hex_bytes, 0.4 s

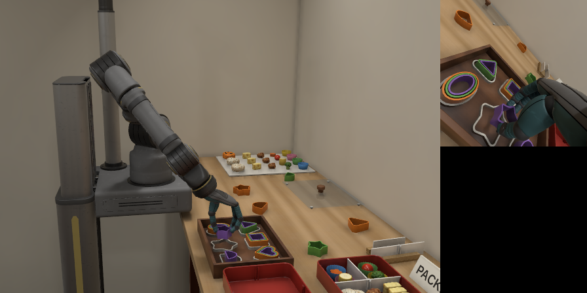R 16 482 1093, 0 100 0, 98 0 18, 28, tips 12 17 105, 18 57 106, 3 58 106. Base. Camera 547, 0 24 97, 100 -1 0

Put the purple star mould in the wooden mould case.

80A80D8D88277EA75FD62800800800800800800800800800800800800
